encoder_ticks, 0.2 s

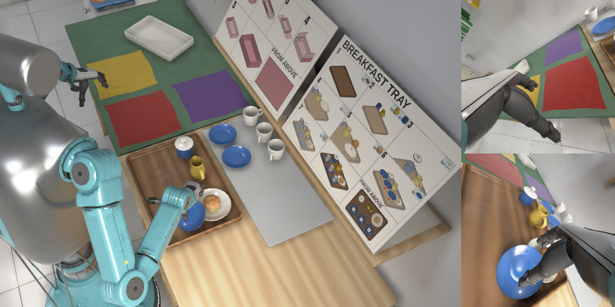R joints -31 30 10 133 31 -59 -1, 299 -300 69, 2 1 -100, 97 25 2, 84, tips 15 -1 126, 21 98 126, 4 99 126. L joints 16 21 -13 136 13 -105 24, 413 219 201, 0 0 -100, -100 0 0, 96, tips 15 12 123, 21 -106 124, 4 -106 125. Torso joints 361. Base. Camera -337 -915 1392, 52 37 -77, 57 -82 -1
1700,2385,2161,3566,2401,1378,2036,84,15,-1,126,21,98,126,4,99,126,2229,2283,1905,3596,2193,853,2323,96,15,12,123,21,-106,124,4,-106,125,361,0,0,2048

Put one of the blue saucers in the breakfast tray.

1657,2364,2155,3584,2376,1400,2031,94,15,-8,124,21,101,126,4,102,125,2229,2283,1904,3596,2193,853,2323,96,15,12,123,21,-106,124,4,-106,125,361,0,0,2048
